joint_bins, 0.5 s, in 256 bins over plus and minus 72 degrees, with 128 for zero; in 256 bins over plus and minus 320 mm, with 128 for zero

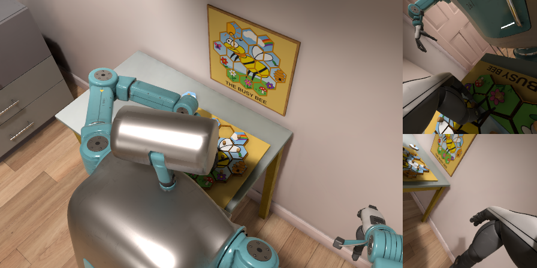R joints 76 119 -54 135 103 -50 7, 379 -403 192, 0 0 -100, 97 26 0, 96, tips 15 -12 123, 21 106 124, 4 106 125. L joints 96 53 -96 124 99 -50 -35, 394 108 42, 0 0 -100, 16 99 0, 14, tips 15 -28 124, 15 -69 125, 6 -44 72. Torso joints 169. Base. Camera -107 -329 1104, 44 40 -80, 61 -79 -5

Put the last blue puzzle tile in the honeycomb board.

128 128 128 128 128 128 128 255 128 128 128 128 128 128 128 128 128 133 134 134 125 138 121 124 36 128 128 128 128 129 128 128 128 129 128 128 128 128
